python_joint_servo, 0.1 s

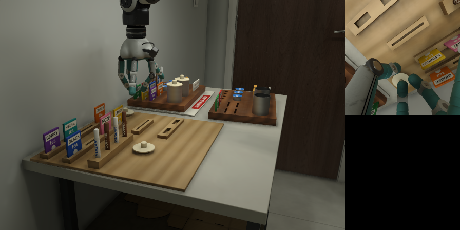R joints 15 60 59 0 61 -17, 737 -174 927, 0 0 -100, 100 3 0, 19, tips 0 -17 147, 113 -36 129, 10 15 147, -10 14 146, -112 -37 129. Torso joints 731. Base. Camera 292 701 1174, 33 -88 -33, -93 -36 1
arm.servo_j([0.254, 1.047, 1.029, 0.004, 1.069, -0.288])
arm.gripper.move(0.019)
arm.move_thumb(0.000, -0.017, 0.147)
arm.move_index(0.113, -0.036, 0.129)
arm.move_middle(0.010, 0.015, 0.147)
arm.move_ring(-0.010, 0.014, 0.146)
arm.move_little(-0.112, -0.037, 0.129)
torso.move(0.731)
base.move(0.000, 0.000, 0.000)

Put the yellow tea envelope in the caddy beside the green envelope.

arm.servo_j([0.193, 1.143, 0.876, 0.004, 1.126, -0.218])
arm.move_thumb(0.000, -0.018, 0.147)
arm.move_index(0.112, -0.036, 0.130)
arm.move_ring(-0.011, 0.014, 0.146)
arm.move_little(-0.113, -0.037, 0.129)
